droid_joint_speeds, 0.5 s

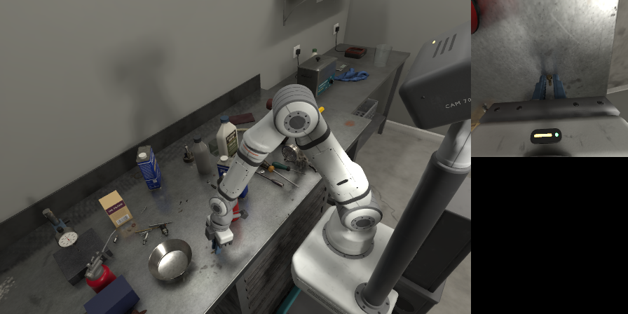R joints -39 25 128 30 17 -61, 397 310 16, 9 25 -96, -95 31 0, 14. Torso joints 526. Base. Camera -51 585 853, 56 -53 -64, -74 -66 -10

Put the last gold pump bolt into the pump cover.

[0.00, -0.05, 0.00, -0.07, 0.04, 0.08, 1.00, 0.000, 0.000, 0.000, 0.000]
